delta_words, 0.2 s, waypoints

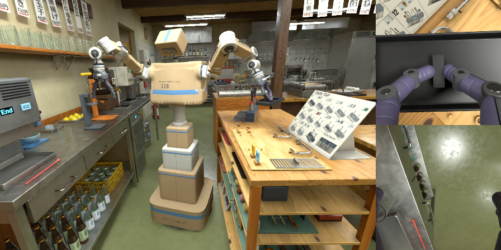R -498 156 1115, 0 100 0, 96 0 -29, 126, tips 0 -74 146, 0 74 147. L 492 218 1155, 36 86 -36, -71 0 -71, 8, tips 0 13 145, 0 -12 146. Base. Camera 1296, -1 30 95, 100 4 0

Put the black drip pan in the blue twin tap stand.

R right 0 tipaway 0t500500500i500500500 L right 20 up 45 away 71 cw 14 close 8t500480490i500529484 B500500500
